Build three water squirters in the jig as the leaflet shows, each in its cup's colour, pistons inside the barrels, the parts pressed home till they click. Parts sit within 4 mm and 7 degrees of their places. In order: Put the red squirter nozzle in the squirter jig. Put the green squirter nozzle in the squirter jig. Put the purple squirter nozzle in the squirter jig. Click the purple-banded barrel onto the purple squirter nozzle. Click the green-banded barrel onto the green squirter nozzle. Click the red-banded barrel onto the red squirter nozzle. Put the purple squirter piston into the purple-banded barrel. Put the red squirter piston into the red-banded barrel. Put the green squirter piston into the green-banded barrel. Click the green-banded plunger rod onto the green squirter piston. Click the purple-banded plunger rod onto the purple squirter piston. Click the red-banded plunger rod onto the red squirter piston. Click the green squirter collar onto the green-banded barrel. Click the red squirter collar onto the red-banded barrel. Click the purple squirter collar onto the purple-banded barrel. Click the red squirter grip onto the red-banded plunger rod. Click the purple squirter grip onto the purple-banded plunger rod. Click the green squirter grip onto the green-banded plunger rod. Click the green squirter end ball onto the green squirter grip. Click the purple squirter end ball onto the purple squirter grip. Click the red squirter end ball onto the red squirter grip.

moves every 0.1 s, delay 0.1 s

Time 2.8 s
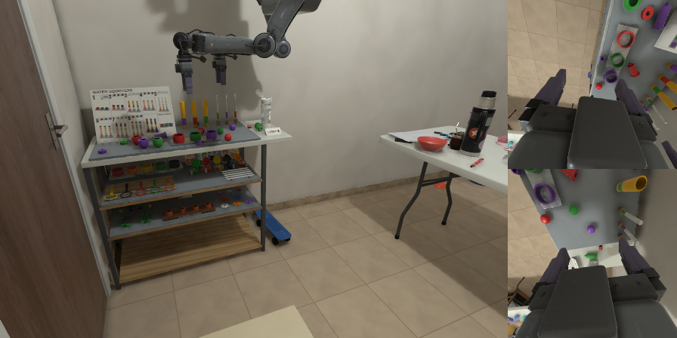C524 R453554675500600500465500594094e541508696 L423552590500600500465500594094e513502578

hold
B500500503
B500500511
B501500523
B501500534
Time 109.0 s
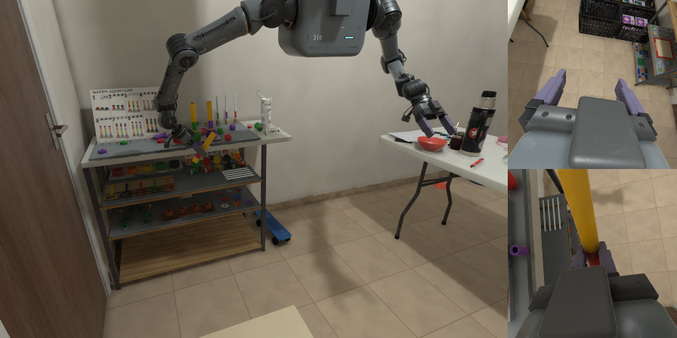C524 R437619569560575528543499410026e436506521 L673578497523562425404500471094e674522625

R485479525507473491500e499486477
R484479526508473492500e500488479
R483479526509474493500e501491482
R482478526510473494500e502494485
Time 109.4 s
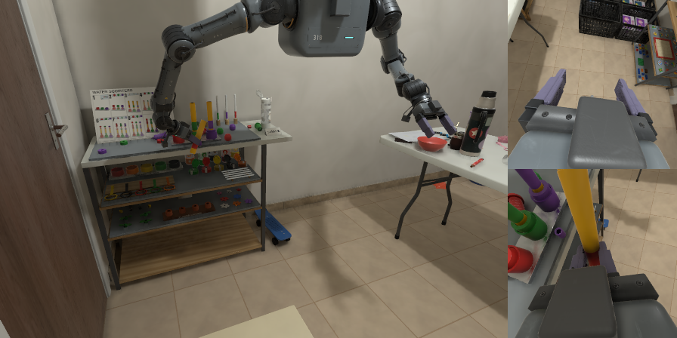C524 R431610579554565554571499430026e436500513 L673578497523562425404500471094e674522625

R481477526510473495500e502497489
R481477525511473495500e502499493
R480478525512472497500e501501497
R480478524512472498500e500502501
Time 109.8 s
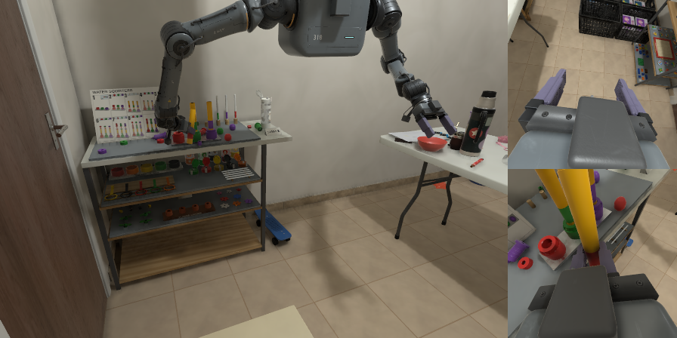C524 R421599591528549582595499468026e437498508 L673578497523562425404500471094e674522625

R479478523512473499500e500502503
R478478523512473500500e501505503
R477478524511473501500e501507505
R476479525511474502500e503513506
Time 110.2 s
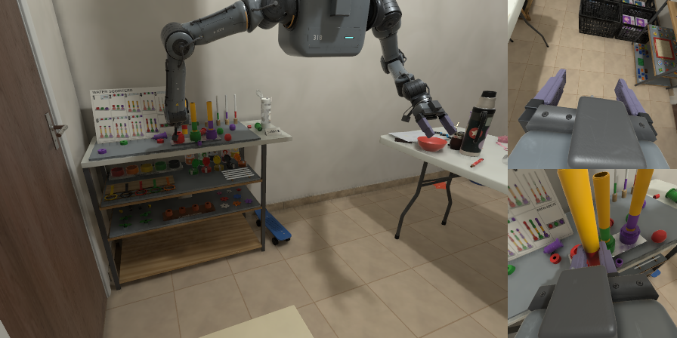C524 R411590601492533594600500509026e436499509 L673578497523562425404500471094e674522625

R476484527509479502500e505518507
R478493526506484502500e506521510
R484507518504490502500e507524513
R492519510502495501500
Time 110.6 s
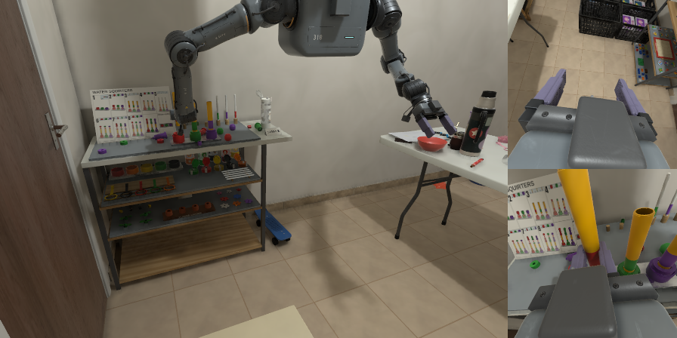C524 R400583612461520590592500540026e438506513 L673578497523562425404500471094e674522625

R497519504
R499513500500499500500
R499507499
hold
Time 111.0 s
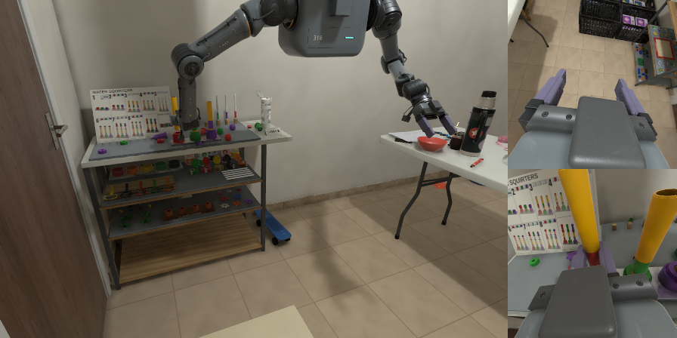C524 R398590615456517588590500544026e442515516 L673578497523562425404500471094e674522625

hold
hold
hold
R501504500
R502507499
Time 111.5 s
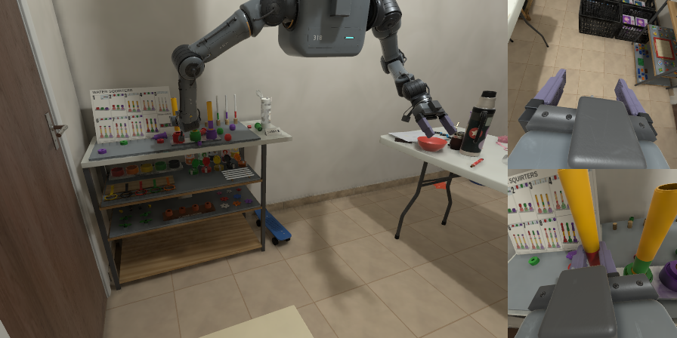C524 R398591615456518588589500545026e442515517 L673578497523562425404500471094e674522625

R502508499
R500508500
R500509500
R501510500
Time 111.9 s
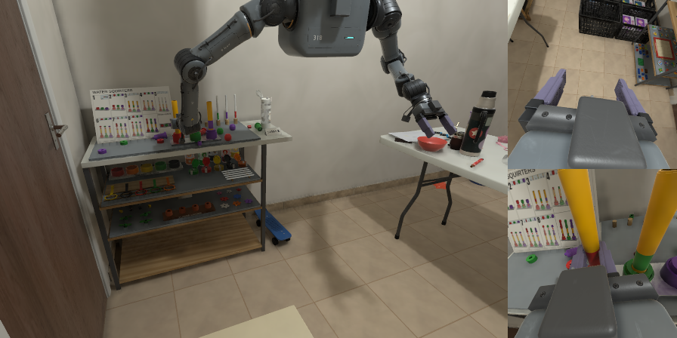C524 R398594615456517588589500545026e443518517 L673578497523562425404500471094e674522625

R502514499
R503519498
R506525496
R508530494
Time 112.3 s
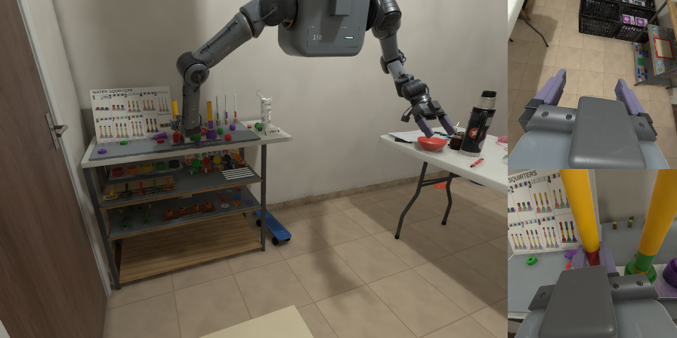C524 R398594615456513589590500544027e445521519 L673578497523562425404500471094e674522625

R510534492
R509525492
hold
R508520492
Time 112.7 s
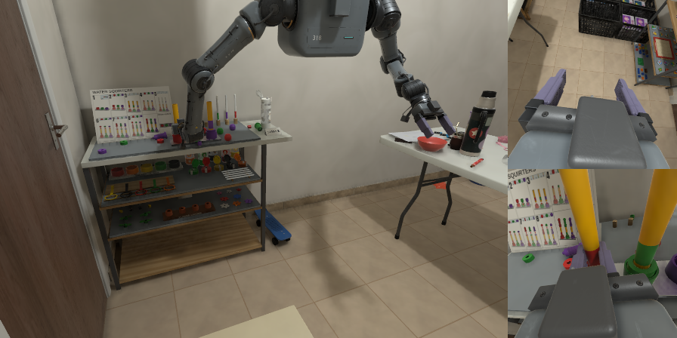C524 R398599615455511589589500545026e449527521 L672578497523562425404500471094e674522625

R505511495
R502502497
R501499497
R500496498
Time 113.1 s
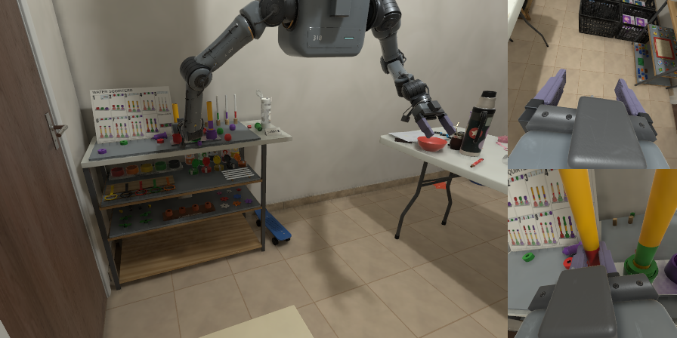C524 R398599615455515588589500545026e448525520 L673578497523562425404500471094e674522625

R501493497
R501493497
R501496497
hold
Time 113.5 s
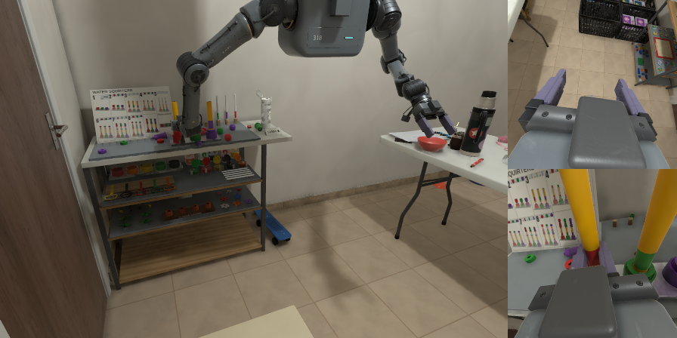C524 R398596615456516588589500545026e445521519 L673578497523562425404500471094e674522625

hold
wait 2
R501506497
R501510497
R501511497
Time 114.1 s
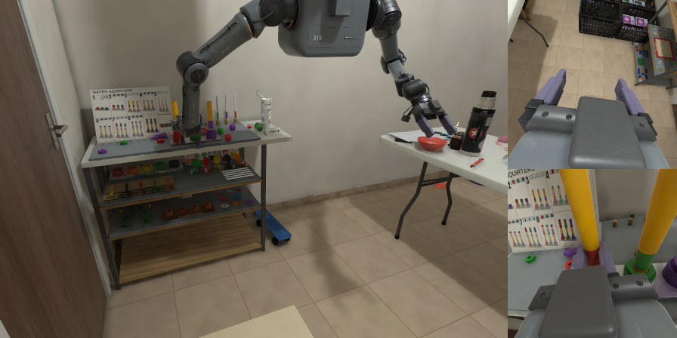C524 R398596615456516588589499545026e445521519 L673578497523562425404500471094e674522625

R501510497498500500518
R501508497 L500500499
R501505497
R501505497
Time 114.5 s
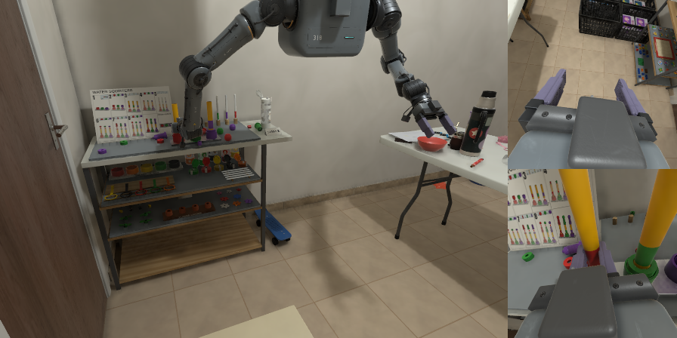C524 R398599615456516588589500545026e447524520 L673578497523562425404500471094e674522625

hold
hold
hold
hold
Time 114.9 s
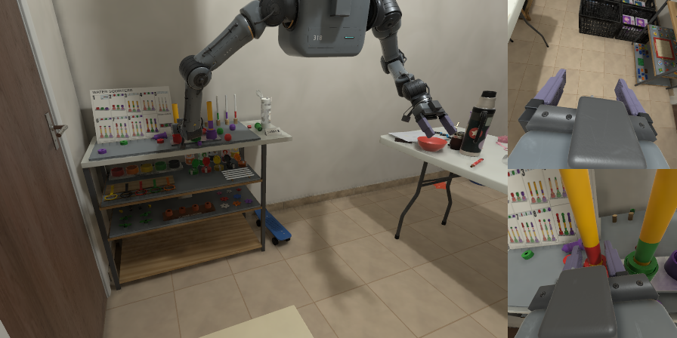C524 R398600614456518588589500545044e447524520 L673578497523562425404500471094e674522625

hold
R503499494
R506497487
R508497482
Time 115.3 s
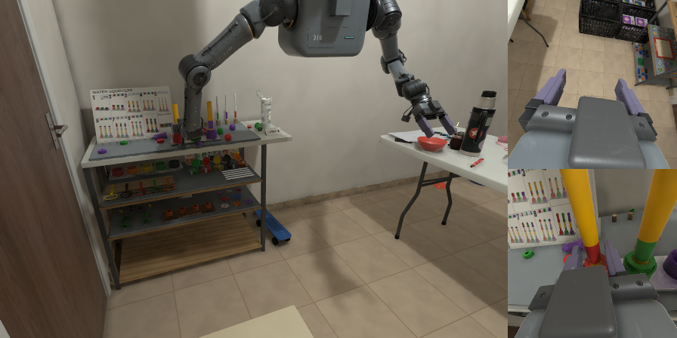C524 R399600613456518588589500545044e447523519 L673578497523562425404500471094e674522625

R508496481500500500496
R509496484498501499500
R510497486496501498500
R511501487492502496500
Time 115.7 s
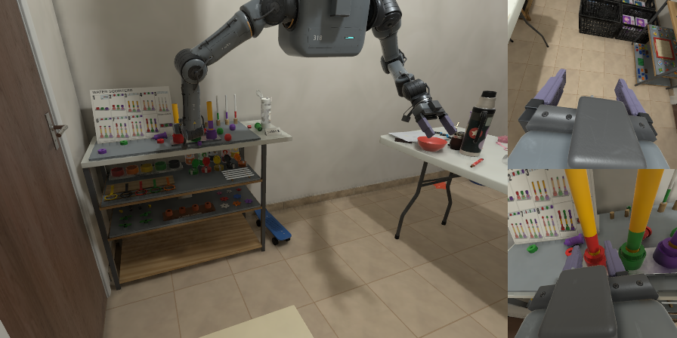C524 R403598606456519588590500544044e444518514 L673578497523562425404500471094e674522625

R514505486487504494500
R516505485484504494500
R518506486483504494500
R520508490484505493500
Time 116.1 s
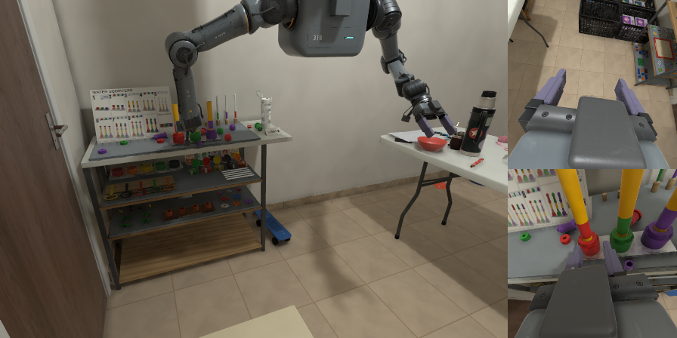C524 R409600600462538584591500541040e438505511 L673578497523562425404500471094e674522625

R521508494484505493500
R521507499483504494500
R520507505482504495500
R517507511482505495500
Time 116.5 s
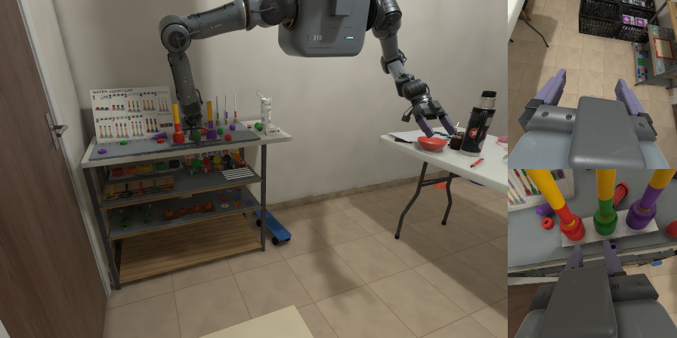C524 R419603597473562574594500535040e434493512 L673578497523562425404500471094e674522625

R514506514483505495500
R512506514483504495500
R511506513484504495500
R509506513488503497500
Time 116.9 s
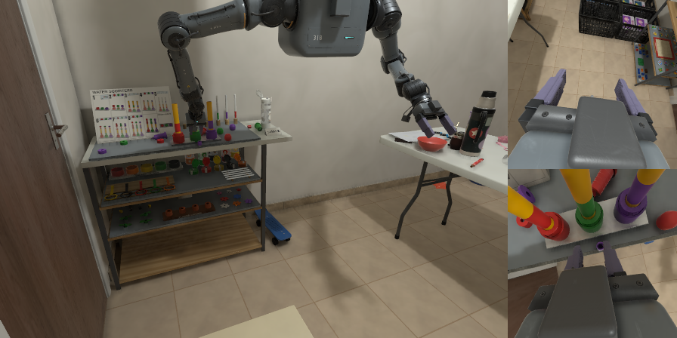C524 R426606604484582555596500527040e433491515 L673578497523562425404500471094e674522625

R507507512492502498500
R505510507
R502510503
R500507499499500500500
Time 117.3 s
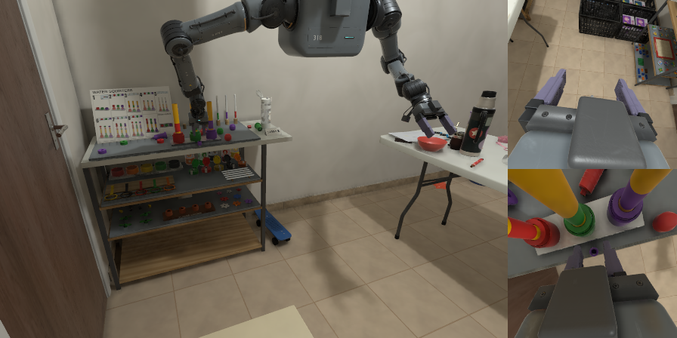C524 R428610608488588547597499525040e433496519 L673578497523562425404500471094e674522625

hold
hold
hold
hold
R500504501
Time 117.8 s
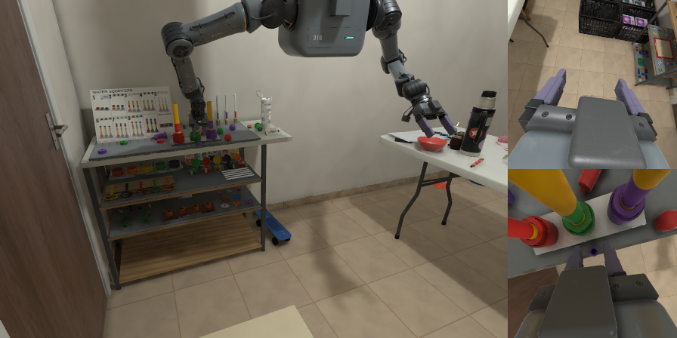C524 R428611608488588546597500525040e434498520 L673578497523562425404500471094e674522625

R499508502
R499514502
R500518501500500501500
R500516500
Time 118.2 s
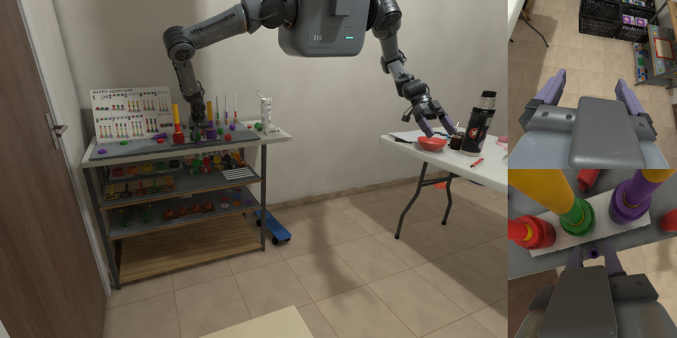C524 R428615609488588546597500525040e434501521 L673578497523562425404500471094e674522625

R500510500500500500460
R500504500
R500502500
hold
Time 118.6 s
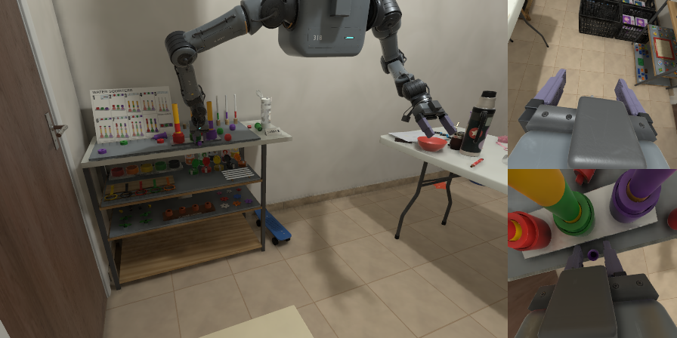C524 R428619609488588546597500525036e436505522 L673578497523562425404500471094e674522625

hold
hold
hold
R500493500
R502485500
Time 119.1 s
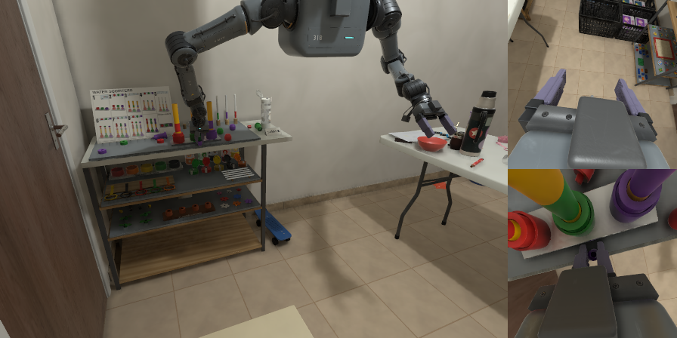C524 R428619609488588546597500525020e436505522 L673578497523562425404500471094e674522625

R511475497
R523467494
R533465492
R538467492
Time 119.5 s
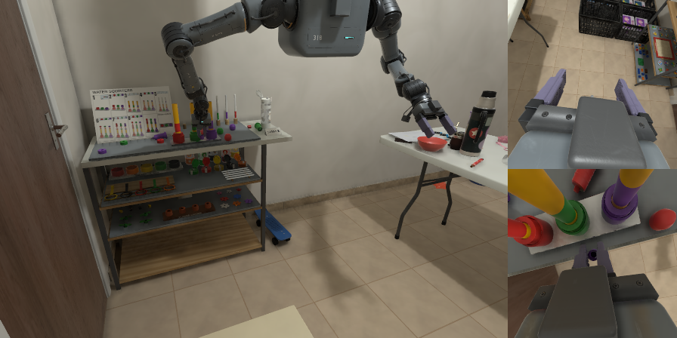C524 R433609607488588546597500525020e433496519 L673578497523562425404500471094e674522625

R540467494
R539465497
R532460504
R524457511
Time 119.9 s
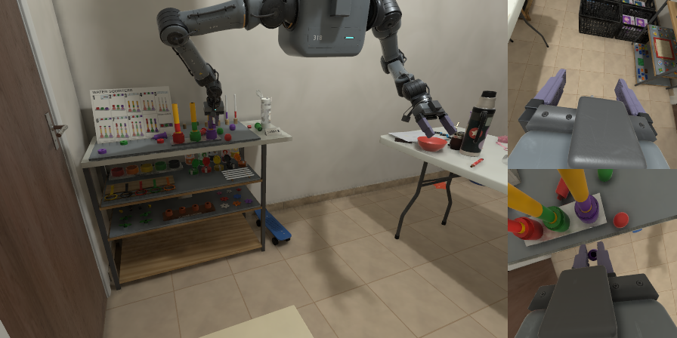C524 R448595605488588546597500525020e432487517 L673578497523562425404500471094e674522625

R511456519
R499457526
R487460531e498499513
R479465533500500500500e498498516
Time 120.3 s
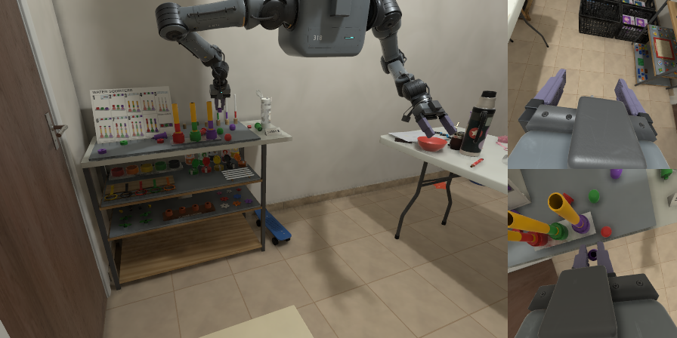C524 R456574613488588547597500525020e431484519 L673578497523562425404500471094e674522625

R475470534
R474476532
R479487526
R485497517
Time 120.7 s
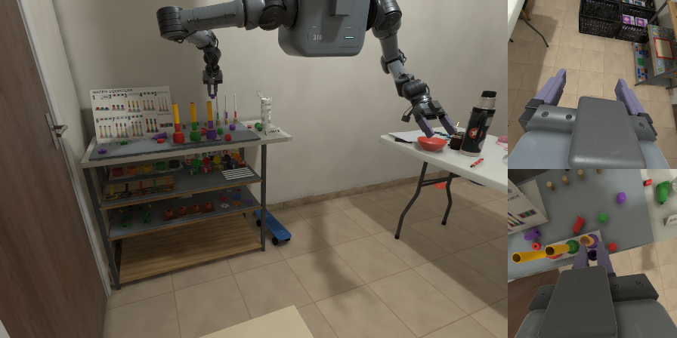C524 R446561626488588547597500525020e430485526 L673578497523562425404500471094e674522625

R492505509
R497509503
R500507500
R500502499
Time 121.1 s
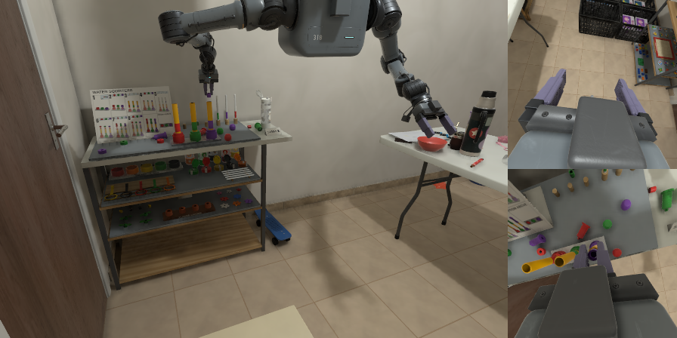C524 R441561632488588546597500525020e430487529 L673578497523562425404500471094e674522625

hold
hold
hold
R500505499
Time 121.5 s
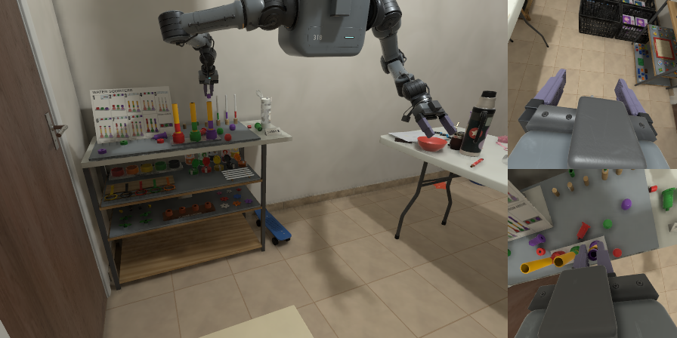C524 R441562632488588547597500525020e430487529 L673578497523562425404500471094e674522625

R499509499
R500510499
R500510499
R500510500
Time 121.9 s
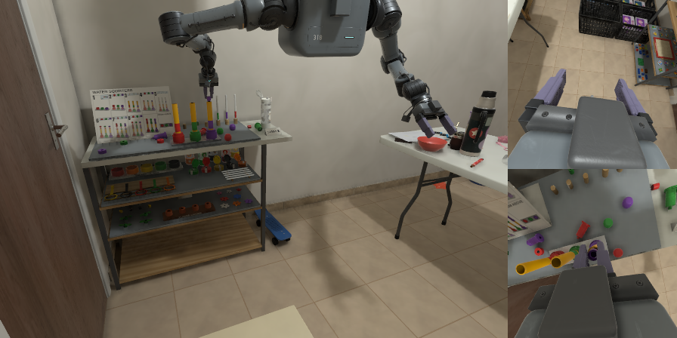C524 R440565631488588546597500525020e430488529 L673578497523562425404500471094e674522625

R500508500
R501508499
hold
hold
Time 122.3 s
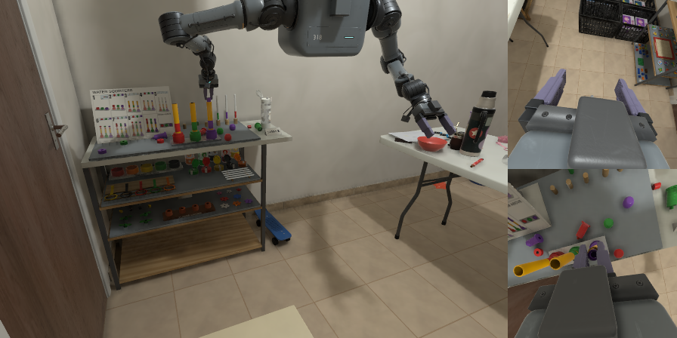C524 R440567632488588547597500525020e430488529 L673578497523562425404500471094e674522625

hold
R501500499
R501494499
R500487500
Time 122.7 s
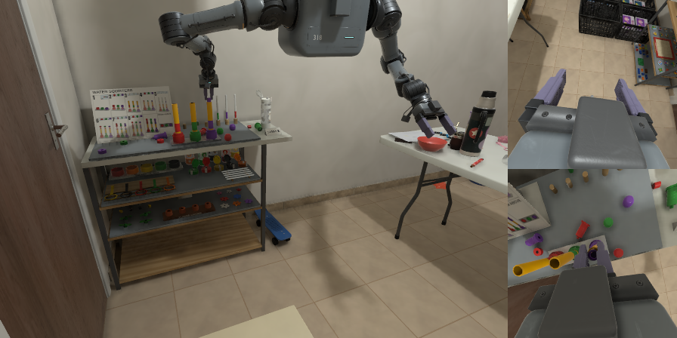C524 R441567631488588546597500525020e430488529 L673578497523562425404500471094e674522625

R499485500
R500491500
hold
R500500500
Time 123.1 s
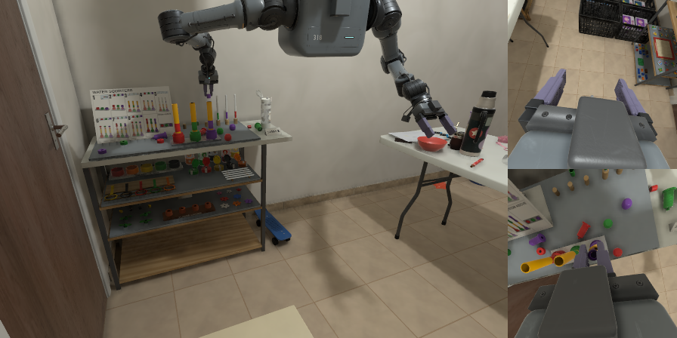C524 R440562631488588547597500525020e430487528 L673578497523562425404500471094e674522625

hold
hold
hold
hold
R500504500
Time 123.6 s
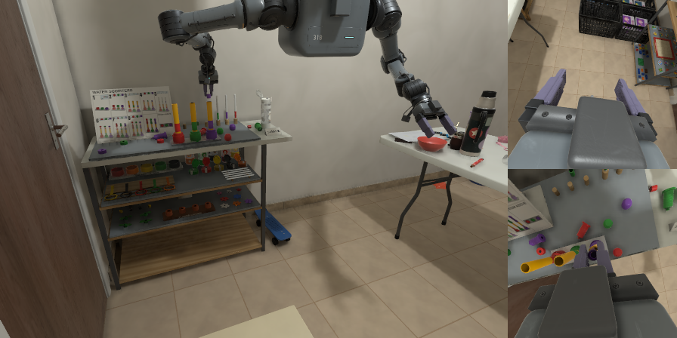C524 R440562631488588547597500525020e430487528 L673578497523562425404500471094e674522625

R500509500
R500511500
R499510500
R500509500
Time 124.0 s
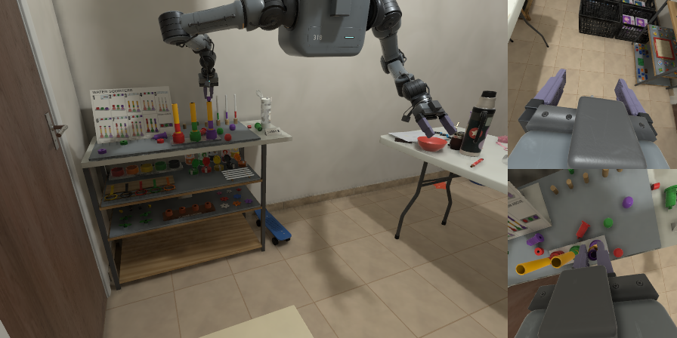C524 R440566631488588546597500525020e430488529 L673578497523562425404500471094e674522625

R500508500
R501507499
hold
hold
R502501498
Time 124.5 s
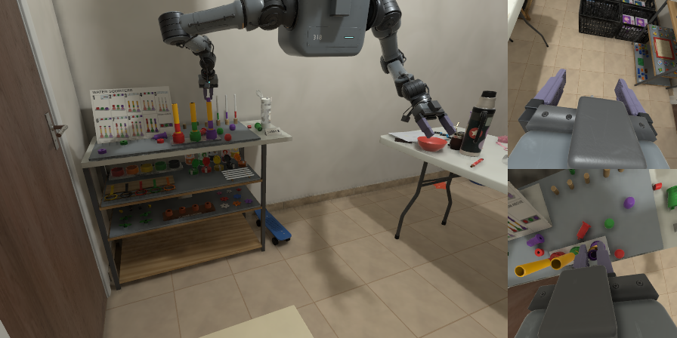C524 R440567632487587547597501525020e430488529 L673578497523562425404500471094e674522625

R502495499
R500488500
R499485500
R500491500
